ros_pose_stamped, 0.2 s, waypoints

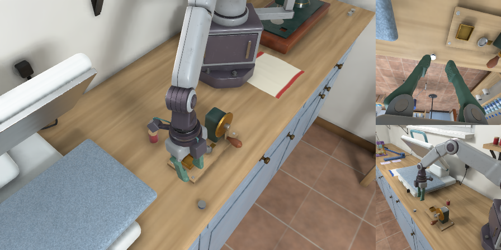R 506 -175 975, 8 8 -99, -64 77 1, 34. Camera 875 -217 1569, -65 6 -76, 9 100 0
pose: {position: {x: 0.5061, y: -0.1748, z: 0.9749}, orientation: {x: -0.341, y: 0.938, z: 0.026, w: 0.051}}
gripper: {position: 0.0340}

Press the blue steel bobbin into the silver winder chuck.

pose: {position: {x: 0.5462, y: -0.1493, z: 0.9169}, orientation: {x: -0.404, y: 0.912, z: 0.032, w: 0.067}}
